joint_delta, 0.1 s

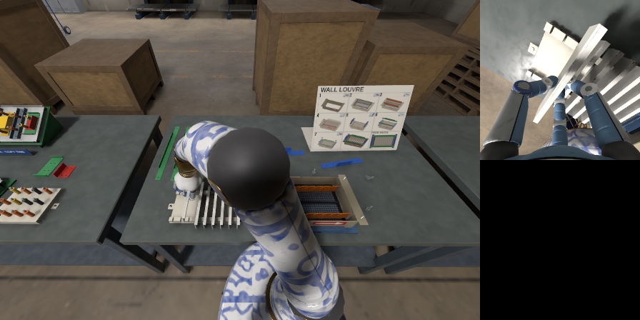R joints -61 24 -22 109 24 43 115, 373 344 945, 1 19 -98, 0 -98 -19, 0, tips 0 -12 146, 5 3 146, -6 3 146. Torso joints 525. Base. Head 0 49. Camera 18 151 1547, 66 0 -75, 0 -100 0

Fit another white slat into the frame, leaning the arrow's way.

R505445485499478551504501t500512494i484491489m516492490 B500500500
